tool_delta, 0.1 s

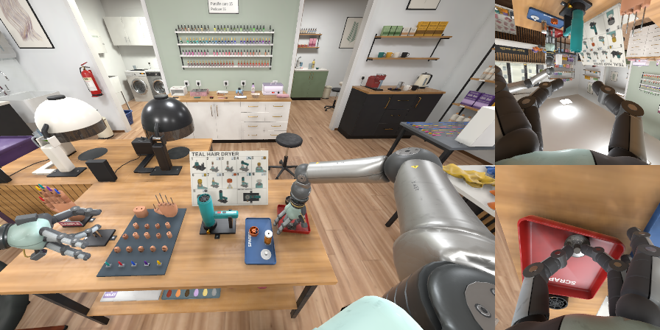R 216 702 469, 1 100 -1, -97 1 -23, 10, tips 0 -15 145, 23 78 145, 0 12 146, -23 78 145. L -460 427 298, 78 34 52, -55 -1 83, 43, tips 0 32 145, 23 -103 129, 0 -29 147, -23 -103 129. Base. Head -24 36. Camera 728, 0 59 80, 100 0 0

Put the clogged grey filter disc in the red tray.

R500500500500500500507t500495500i500504498m500506500r500504498 L500500500500500500501t500500500i500500499m500500500r500500499 B500500500 E501500
